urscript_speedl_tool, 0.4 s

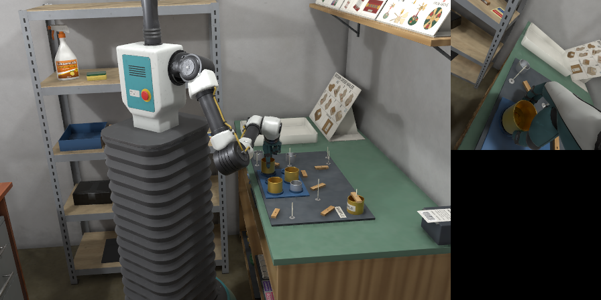R 157 777 1797, 0 100 0, 10 0 100, 52, tips 15 12 124, 24 80 125, 6 79 125, -10 43 56, -22 42 51. Base. Camera 850, -1 37 93, 100 3 0

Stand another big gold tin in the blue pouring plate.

speedl(in_tool([-0.003, 0.001, 0.011, 0.00, 0.00, 0.00]), a=5)
rq_move(156)
set_thumb([0.000, 0.000, 0.000])
set_index([0.000, 0.000, 0.000])
set_middle([0.000, 0.000, 0.000])
set_ring([0.000, 0.000, 0.000])
set_little([0.000, 0.000, 0.000])
set_base([0.000, 0.000, 0.000])
